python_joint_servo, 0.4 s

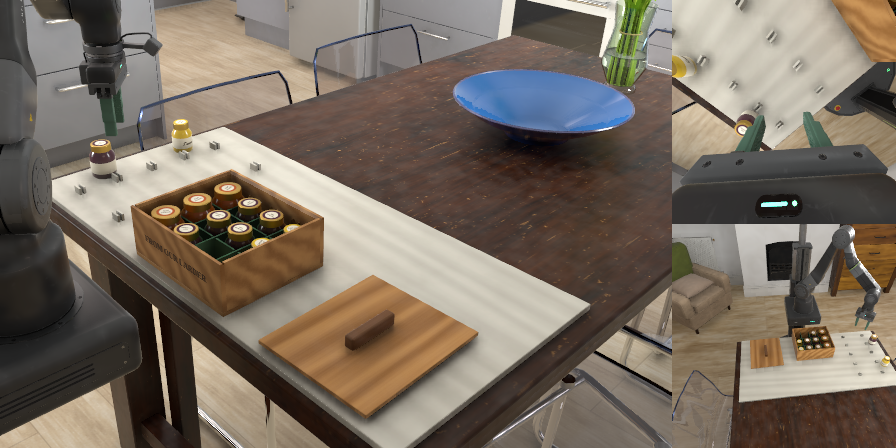R joints -53 34 94 0 52 92, 385 327 167, 0 0 -100, -63 -78 0, 55. Torso joints 447. Base. Camera -188 -888 697, 59 63 -50, 74 -67 2
arm.servo_j([-0.931, 0.598, 1.633, -0.004, 0.909, 1.612])
arm.gripper.move(0.055)
torso.move(0.447)
base.move(0.000, 0.000, 0.000)

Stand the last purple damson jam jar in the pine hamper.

arm.servo_j([-1.011, 0.762, 1.381, -0.003, 0.997, 1.659])
